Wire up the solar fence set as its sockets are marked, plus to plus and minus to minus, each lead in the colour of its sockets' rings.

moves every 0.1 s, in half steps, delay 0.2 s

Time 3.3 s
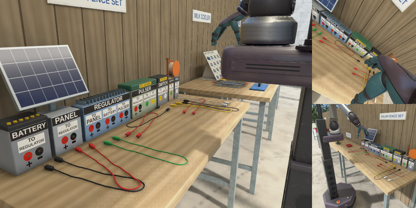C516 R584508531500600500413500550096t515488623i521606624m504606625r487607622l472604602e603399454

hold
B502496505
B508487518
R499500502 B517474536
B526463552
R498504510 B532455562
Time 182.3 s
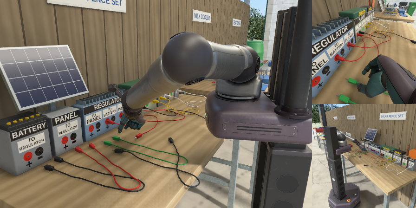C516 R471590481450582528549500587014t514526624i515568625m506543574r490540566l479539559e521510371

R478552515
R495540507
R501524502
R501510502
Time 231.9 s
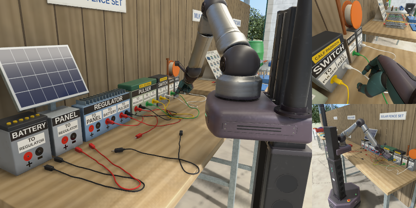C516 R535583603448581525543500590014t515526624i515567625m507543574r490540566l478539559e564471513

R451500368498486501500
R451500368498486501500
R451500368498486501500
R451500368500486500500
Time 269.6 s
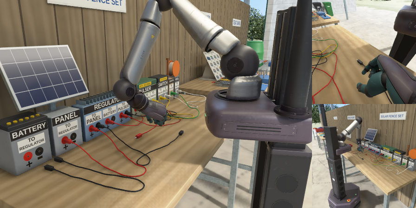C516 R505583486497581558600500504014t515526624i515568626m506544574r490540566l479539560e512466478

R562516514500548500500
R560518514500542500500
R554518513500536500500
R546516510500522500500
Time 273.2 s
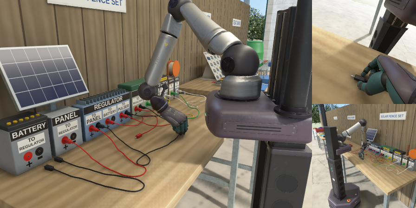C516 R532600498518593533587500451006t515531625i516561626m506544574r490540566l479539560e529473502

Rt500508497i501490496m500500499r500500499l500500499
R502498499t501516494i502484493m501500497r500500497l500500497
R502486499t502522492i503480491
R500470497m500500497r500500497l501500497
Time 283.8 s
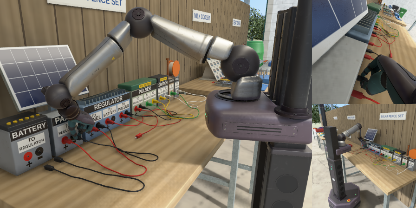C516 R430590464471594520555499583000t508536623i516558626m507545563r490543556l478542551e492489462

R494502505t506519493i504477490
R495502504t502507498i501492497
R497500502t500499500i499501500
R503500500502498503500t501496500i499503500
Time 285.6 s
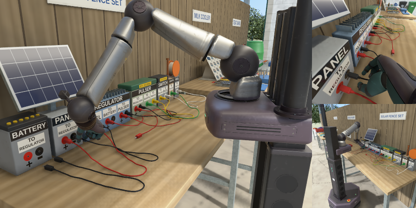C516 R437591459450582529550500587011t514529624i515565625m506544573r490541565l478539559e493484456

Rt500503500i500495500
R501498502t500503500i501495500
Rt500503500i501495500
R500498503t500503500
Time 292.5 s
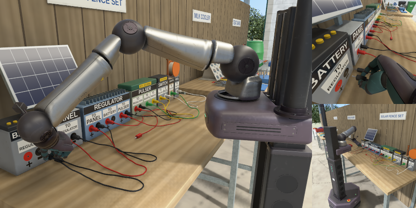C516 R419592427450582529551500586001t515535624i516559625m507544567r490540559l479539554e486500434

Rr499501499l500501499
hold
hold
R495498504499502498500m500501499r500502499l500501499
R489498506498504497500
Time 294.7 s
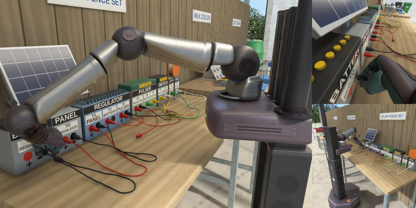C516 R412590431454584530554500584000t512537623i516560625m507545563r490543556l478542551e485505434

hold
R498496504t508518493i503480492
R504496502t503506498i501493498
R509496498t500499500i500501500
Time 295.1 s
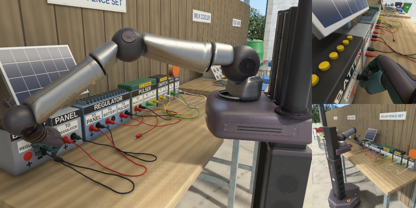C516 R410590432454584530554500584000t511538623i516560625m507545563r490543556l478542551e485506434

R515494496t500497500i500503500
R524490491500498500500t500496500i500505500
R536484487500496500500t502492500i500507500m500498504r500498504l501498504
R557482491501490502500t503492501i500504500m500499504r500499503l500499503
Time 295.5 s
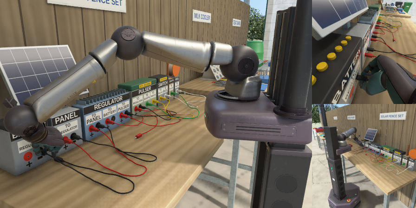C516 R411590432453583530554500584004t511535623i516562625m507545563r490543556l478542551e485504434

R577484500502486503500t503495501m500499508r500498506l501498506
R582494517501484504500i499500500m499499507r500499504l500499503
R574506528501486504500m499500506r500500504l500500503
R553512532501490502500m500500502r500500502l500500502
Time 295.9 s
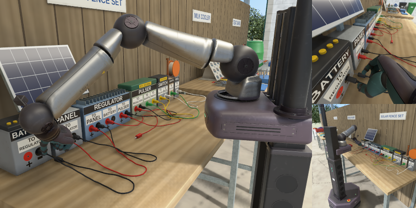C516 R419588430451582528550500587014t514527624i516568625m507544568r490542560l478540555e487496437

R534510527500494500500m500501502r500500502
R518506516r500500502l501500501
Rm500500501r500500502l501500501
Rr500499501
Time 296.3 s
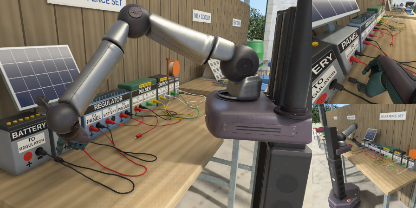C516 R430589435448581525543500590014t515526624i515568625m506544573r490541564l478539558e489489442

Rr500499501
Rl500500501
hold
R497500505
R484506512
R468518520
R456534528502500499500
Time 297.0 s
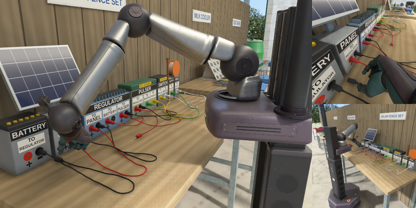C516 R430590435448582525543500590014t515526624i515568625m506543574r490540566l479539560e489488443

R459546525
R472552517
R489544509
R498530504
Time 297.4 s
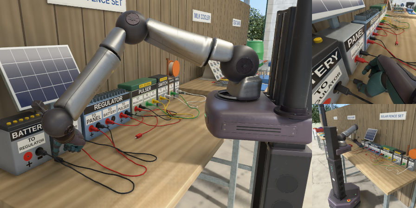C516 R424593439448582525543500590014t515526624i515568625m506543574r490540566l479539560e487495443

R502516503
R501506502
hold
hold
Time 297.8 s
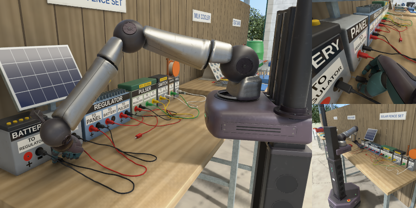C516 R421601440448582525543499590014t515526624i515568625m506543574r490540566l479539560e486500442

Rt500505500i500496500
hold
Rt500505500i500495500
Rt500504500i501495500
Rt500504500i501495500
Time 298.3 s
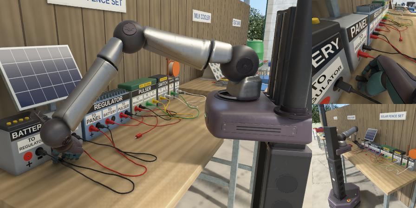C516 R421601440448582525543499590010t515530624i515565625m506543574r490540566l479539560e486500442

Rt500504500i501495500
Rt499505500i500495500
Rt500504498i500496498
Rt501512496i502489496m500500498r500500497l500500498
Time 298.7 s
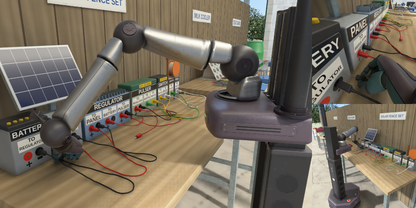C516 R421601440448582525543499590004t516533625i516560626m506543574r490540566l479539560e486500442

Rt501517493i503484493m500500497l501500497
R503496500t500510497i501491497m500500497r500500497
R503484500t500507498i501493498m500500497r500500497l501501497
R507470499m500500497r500500497
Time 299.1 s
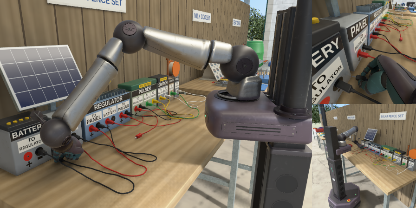C516 R421601440448582525543499590001t515535624i516559625m506544572r490540564l479539557e486500442

R518446494m500500497r500500497l500500498
R531428488500502500500m500500497r500500497l500500498
R554418488
R574420500500504500500t501507498i501492497m500500497r500501497l500501498
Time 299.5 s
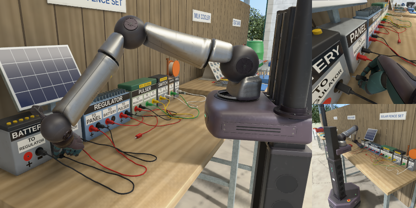C516 R423596439448582525543500590002t515535624i516559625m507544568r490540560l479540555e487497443

R583438534500504500500
R580462572500506500500t501510497i501490497m500500497l500501498
R575484601t502512496i502489496m500501498r499501499
R570494613500506500500t501510497i501490497
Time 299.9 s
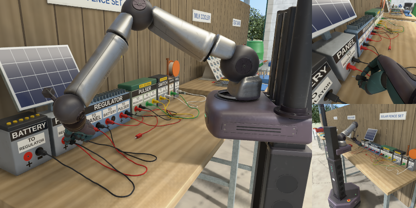C516 R433584439448582526544500590002t515535624i516559625m507544565r490541557l479541552e492483446

R568498615500506500500t501507498i501492498m500501499r500502499e538460570
R568498615
R568498615499506498500
R566498616i501492497
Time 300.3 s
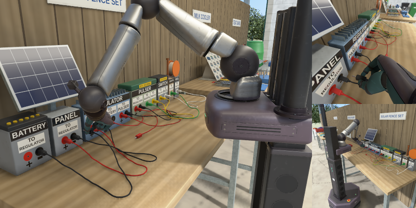C516 R446582459449582528548500588002t515535624i516559625m507545563r490542556l478542551e498474457

R566498616500506500500
R568500615500506500500
R568498615500506500500
R568500615
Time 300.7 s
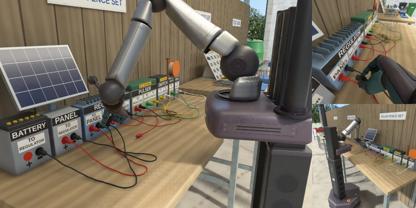C516 R456582477450582528550500587003t516535624i516559625m507545563r490543556l478542551e506468467

R564506615500504500500e544484555
R553516611
R522534592
R491548566
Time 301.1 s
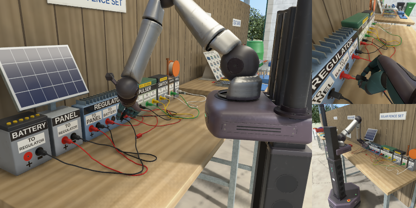C516 R468583499451582530552500585003t516535624i516559625m507545563r490543556l478542551e514464475

R473540540
R470524524
R482508512
hold
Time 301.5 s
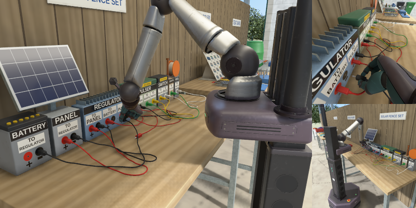C516 R467590510451582530553500585003t516535624i516559625m507545563r490543556l478542551e513469482

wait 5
R502500499
hold
hold
R496498501499498498500
R488496504496498495500
R485496507
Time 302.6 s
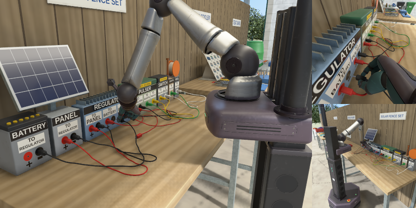C516 R465591511451582530553500585003t516535624i516559625m507545563r490543556l478542551e512471483

R486498508
R489500506
R491500505
R495498504
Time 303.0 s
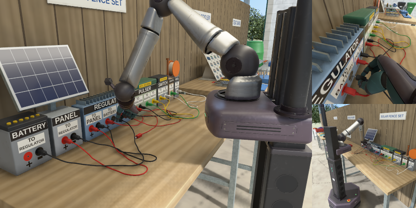C516 R463591512453583528552500585003t516535624i516559625m507545563r490543556l478542551e512471483

R498498501
hold
hold
R497498502t500509497i501491497
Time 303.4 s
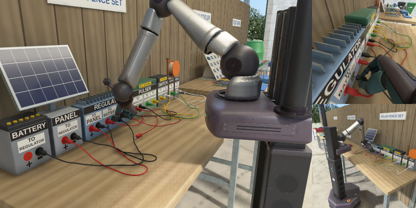C516 R462591513453583528552500585003t516535624i516559625m507545563r490543556l478542551e512471483

R492498503t501511496i502489496
R487498506
R484498505t502514496i503486495
R482498506t502517494i503483493
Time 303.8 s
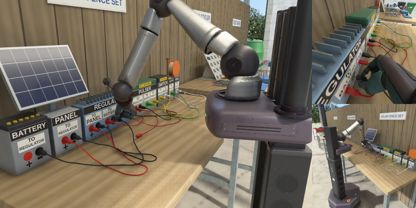C516 R462591513453583528552500585002t515535624i516559625m507545563r490543556l478542551e512471483

R482498506t503519493i503480492
R481498508t505521492i504478491
R479498506t506524490i505475489
R484498505t506525490i505474488
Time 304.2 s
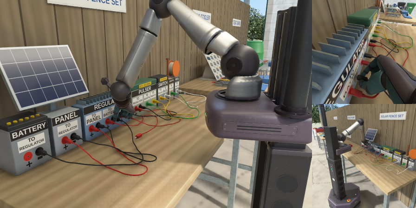C516 R459590514453584528552500585001t513536623i516559625m507545563r490543556l478542551e511472484

Rt507524490
hold
hold
R494498499t504512496i502486495
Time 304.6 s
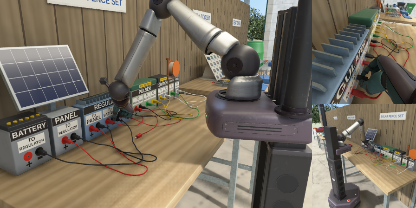C516 R458590514453584529552500585000t512537623i516559625m507545563r490543556l478542551e511472484

R500498497t500499500i500499500
R506498495t500498500i500502500
R514496492t500496500i500503500
R527490486t501492500i500505499m500500502r500499502l500499501
R539482482500498500500t502492501i500506500m500497504r500497503l501497503
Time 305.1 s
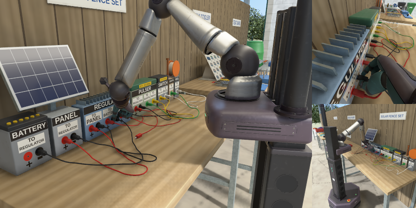C516 R458590514453583528552500585004t512535623i515563626m507545563r490543556l478542551e511472483

R548480477500490500500i499503500m500500505r500498506l501498505
R551482477500480500500t502498501i500501500m500500506r500499504l500499504
R546488484500468500500t501499500i500499500m500500503r500500503l500500503
R538492490500462500500m500500502r500500502
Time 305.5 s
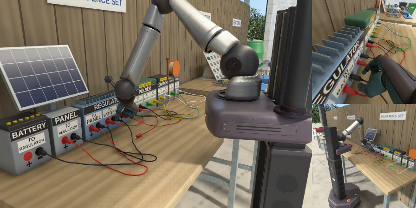C516 R464588511452583527549500587014t514527624i515568625m507544567r490540561l479539555e514468482

R532496492498456501500m499500502r500500502l501500502
R528498493498456501500r500500502
R528500493498454501500t501500500m500500502r500500502l500500502
R528500493500454503500m500500502r500500502
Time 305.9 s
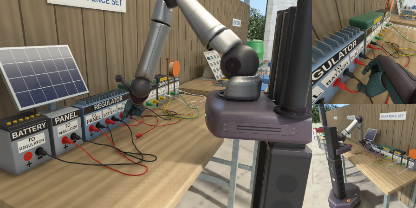C516 R470587509447583517532500595014t514527624i515567625m507544570r490540563l479539557e519463483

R528500493500454503500m500500502e548496541
R528500493500454503500m500500502e552498546
R526500494500454500500e554500546
R526500494500454500500
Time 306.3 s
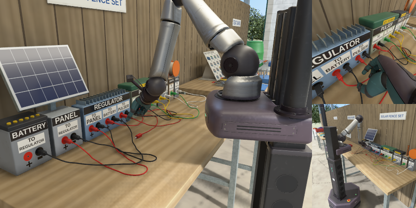C516 R475587507444583500502501600014t515526624i515567625m506543573r491540566l479539559e526461488

R525502493498454501500
R523502494500454503500
R525502496500454503500
R526502494500454503500
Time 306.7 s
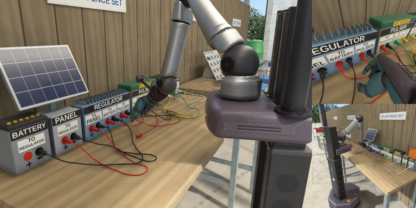C516 R479587505446583485475501597014t515526624i515567625m506543574r491540566l479539559e535461495

R526504494500454503500
R525504493500454503500
R523504494501454502500
R523502494500454500500
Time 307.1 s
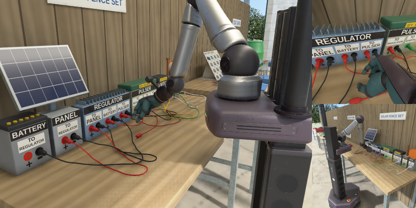C516 R483588504451582471450501587014t515526624i515567625m506543574r491540566l479539559e547463503

R523502494500454500500
R523502494498456501500
R523504494500460503500
R522502495501464502500
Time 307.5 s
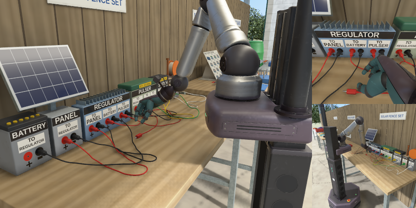C516 R487589502460582459429501570014t515526624i515567625m506543574r491540566l479539559e561466510

R520502497501474502500
R521502494
R515504493500494500500
hold
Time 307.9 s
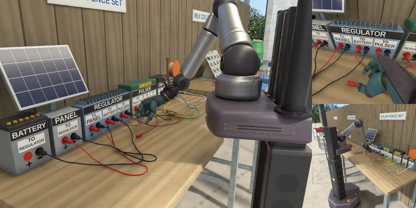C516 R491589502468582452417500555014t515526624i515567625m506543574r491540566l479539559e575472515

R502500496
hold
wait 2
R492504486
R483512475
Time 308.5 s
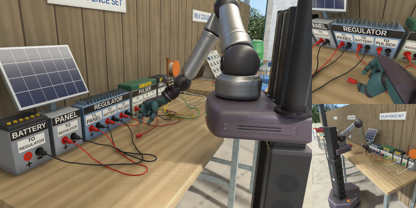C516 R493589501469582451416500554014t515526624i515567625m506543574r491540566l479539559e577473515

R472528458500498500500
R470542455
R476552463
R488552479503500500500
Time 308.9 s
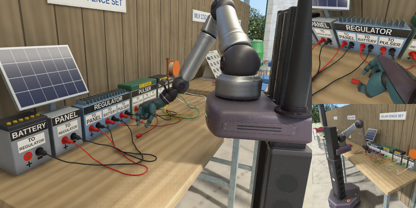C516 R490591498469582451416500554014t515526624i515567625m506543574r491540566l479539559e574475516

R497540492
R500524497
hold
hold
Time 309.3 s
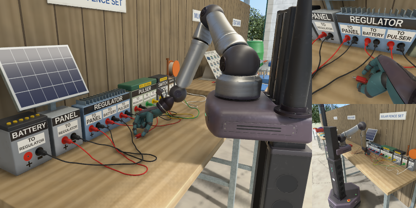C516 R487601493469582451415500553014t515526624i515567625m506543574r491540566l479539559e564481519

hold
Rt500504500i500495500
hold
Rt500504500i500495500
Rt500503500i501495500
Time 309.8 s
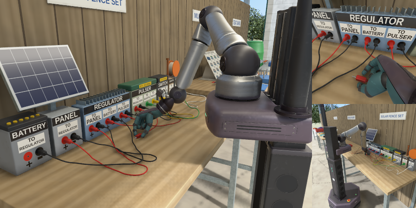C516 R487601493469582452415500553011t515528624i515565626m506543574r490540566l479539559e563482520

R502500499t500503500i501495500
Rt500503500i501495500
Rt500504500i500495500
Rt500505499i500493498
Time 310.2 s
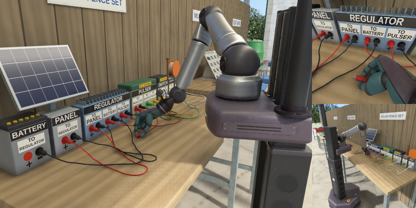C516 R487601493469582452415500553005t515532624i516560626m506543574r491540566l479539559e563482520

Rt501513496i502486494m500500497r500500497l501501498
Rt502519493i504481491
R500498497m500500497r500500497l501500497
R500486497t501520493i502481492m500500497r500500497l500500498
